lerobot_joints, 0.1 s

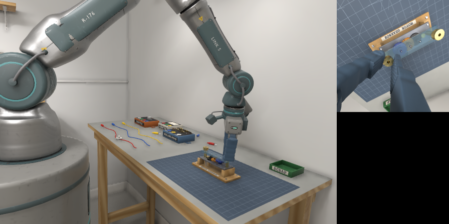R joints 16 41 100 16 37 12, 600 -125 75, 10 14 -99, 65 74 17, 17. Torso joints 243. Base. Camera 35 -643 344, 52 84 -17, 85 -52 4
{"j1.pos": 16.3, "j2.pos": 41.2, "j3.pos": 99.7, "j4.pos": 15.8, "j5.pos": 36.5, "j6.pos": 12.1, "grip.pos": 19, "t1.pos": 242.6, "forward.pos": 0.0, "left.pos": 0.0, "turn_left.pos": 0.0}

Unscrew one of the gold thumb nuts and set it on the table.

{"j1.pos": 16.6, "j2.pos": 42.9, "j3.pos": 96.0, "j4.pos": 14.9, "j5.pos": 43.7, "j6.pos": -18.7, "grip.pos": 0, "t1.pos": 242.7, "forward.pos": 0.0, "left.pos": 0.0, "turn_left.pos": 0.0}
